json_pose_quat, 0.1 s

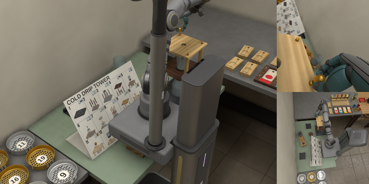R 196 -401 364, 0 1 -100, 87 49 0, 13, tips 13 26 104, 20 51 105, 5 53 105. Base. Camera -612 958 1237, 48 -61 -63, -79 -62 -1
{"arm": {"position": [0.196, -0.401, 0.364], "rotation": [0.002, -0.506, -0.863, -0.003], "gripper": 0.013, "thumb": [0.013, 0.026, 0.104], "index": [0.020, 0.051, 0.105], "middle": [0.005, 0.053, 0.105]}, "base": [0.000, 0.000, 0.000]}

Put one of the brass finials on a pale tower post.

{"arm": {"position": [0.192, -0.398, 0.358], "gripper": 0.000, "thumb": [0.014, 0.032, 0.103], "index": [0.020, 0.047, 0.104], "middle": [0.005, 0.049, 0.103]}}
